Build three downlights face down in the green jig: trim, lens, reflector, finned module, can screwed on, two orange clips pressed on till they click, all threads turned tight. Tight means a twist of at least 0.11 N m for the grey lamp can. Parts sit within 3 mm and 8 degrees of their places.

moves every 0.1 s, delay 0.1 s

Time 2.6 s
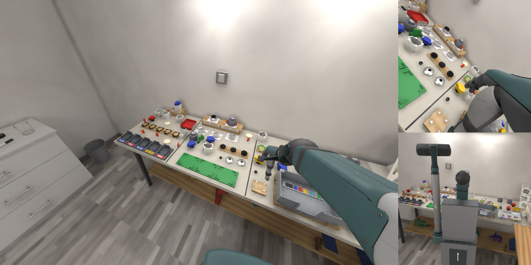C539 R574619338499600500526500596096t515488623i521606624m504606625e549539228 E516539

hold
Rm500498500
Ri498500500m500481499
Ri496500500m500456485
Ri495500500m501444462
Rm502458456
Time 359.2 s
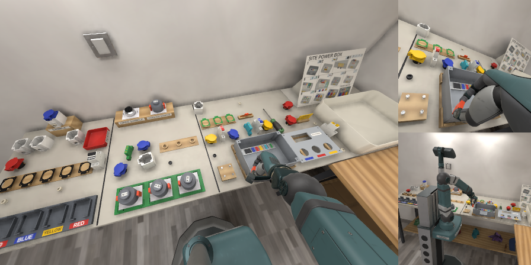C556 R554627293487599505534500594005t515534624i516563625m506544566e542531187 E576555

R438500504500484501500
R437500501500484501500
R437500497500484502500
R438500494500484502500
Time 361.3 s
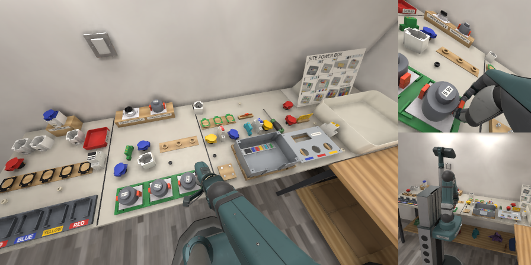C556 R501646289483599497486500599005t515534624i516563625m506544566e540532204 E576555

R501506500
hold
R500500500
Rt501506499i500495499
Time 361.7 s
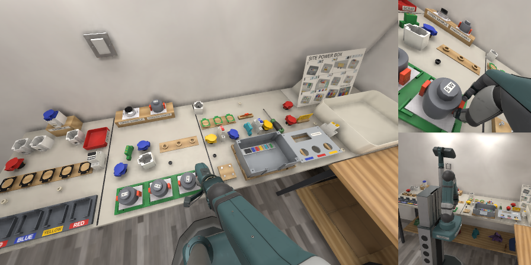C556 R501649289483599498486500599005t515534624i516563625m506544566e539532207 E576555

Rt501504499i500496499
Rt500501500i500499500
Rt500499500i501501500
Rt500497500i501503500
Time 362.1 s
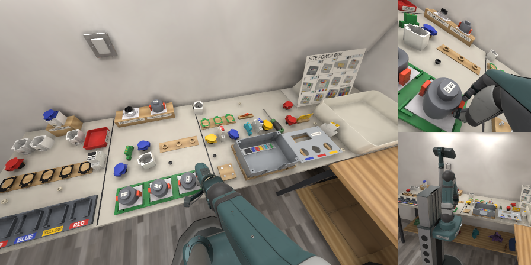C556 R501649289483599498486500599005t515533625i515564625m506544566e539532207 E576555

Rt500495500i500505500
Rt500491500i499506500m500500502
Rt500493500i499503500
Rt500496500m500500506
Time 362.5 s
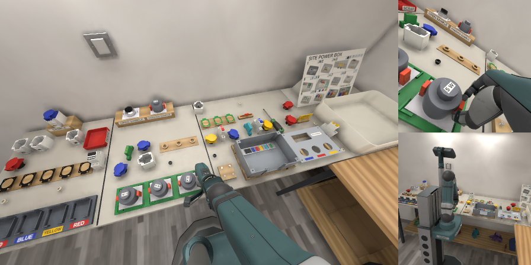C556 R501649289483599498486500599015t515527625i515569625m506544567e539532207 E576555

Ri500499500m500499505
Rm500499505
R500499500m500500502
R499491501500498498500m500500502
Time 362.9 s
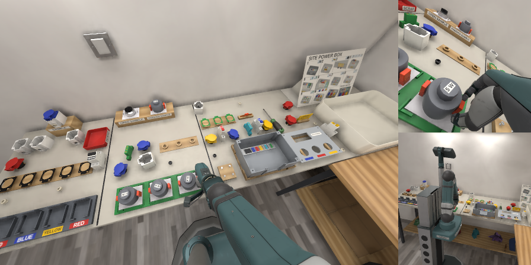C556 R501649289483599498486500599017t515525625i515569625m506543573e539532207 E576555

R498483504501495497500
R496485512501492495500
R495494518501491493500
R495505515501493495500
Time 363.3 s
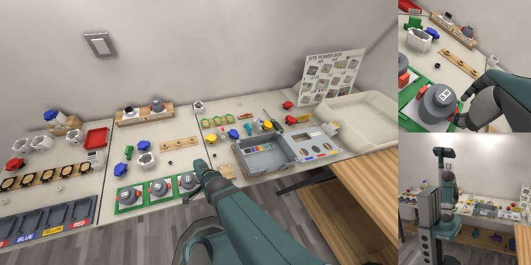C556 R500644292489599498478500598016t515525625i515569625m506543574e539532206 E576555

R498510506
R500513500
R501517500
R500517502
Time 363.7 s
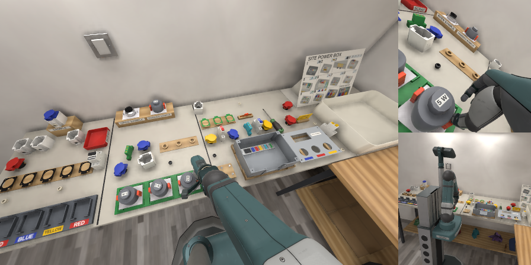C556 R499645296492600498474500597018t514524624i515569625m506543574e537533211 E576555

R499516504t501502500
R500515504
Rt502505500
R502516498t503508500
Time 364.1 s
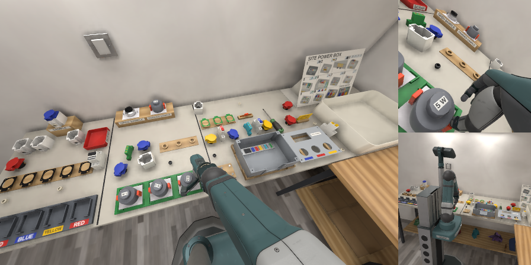C556 R499645297493600496474502597022t514519624i515569625m506543574e537533212 E576555

R503516495t503509500
R503516493t503510500
R503515493
Rt504506500
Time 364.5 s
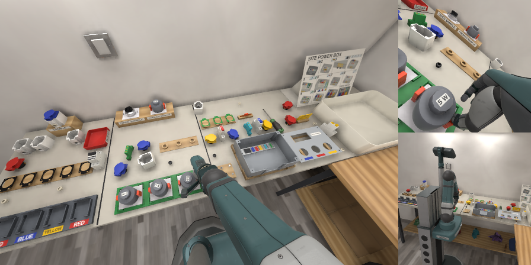C556 R499645295493600496474502596015t514526624i515569625m506543574e537533211 E576555

Rt504503501
R501516502
R500516504t504501501
Rt504501501
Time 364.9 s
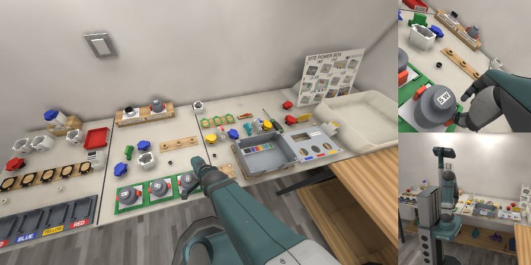C556 R499645295493600497474501596014t514527624i515569625m506543574e537533211 E576555

Rt504502501
Rt505502501
hold
R501515500
R501506500
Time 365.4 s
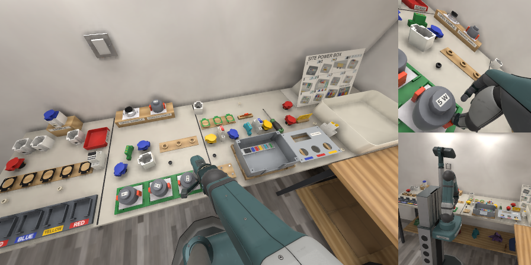C556 R499645296493600497474501596016t514525624i515569625m506543574e537533211 E576555

R501494500t506496501i500506500
R502477499502499500500t506482500i500517500
R502460497502497499500t504479499
R502453496502495497500t500483499
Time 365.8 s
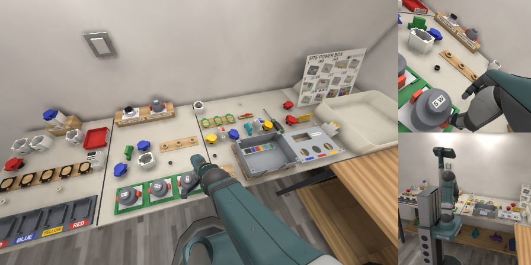C556 R500639294494600497473501596030t519516625i515579625m506543574e539532206 E576555

R501456497502493496500t496495499i500503500
R500465497502493496500
R500476497501495497500t497502500
R500487498
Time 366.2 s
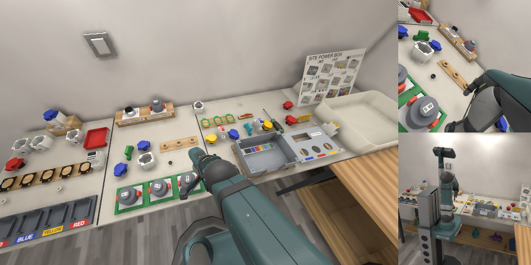C556 R500623293499600500464499593042t516507624i515585625m506543574e543531195 E576555

Rt499501500
R500500500
hold
hold
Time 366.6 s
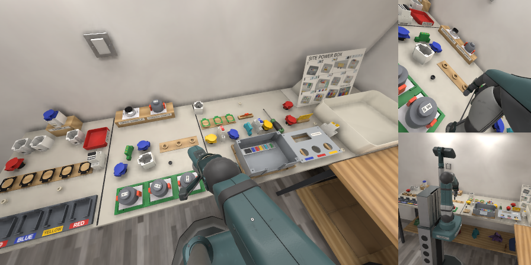C556 R500621293500600500463500593041t515508624i515585625m506543574e544531193 E576555

hold
hold
R500501500
hold
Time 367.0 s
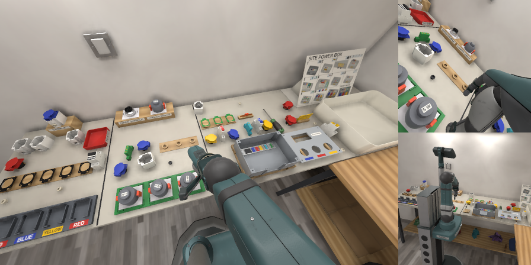C556 R500621293500600500463500593041t515508624i515585625m506543574e544531193 E576555

hold
hold
hold
hold
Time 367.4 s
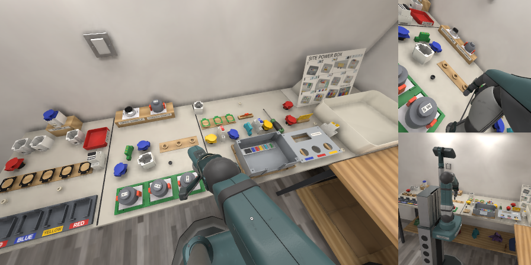C556 R500621293500600500463500593041t515508624i515585625m506543574e544531193 E576555

done
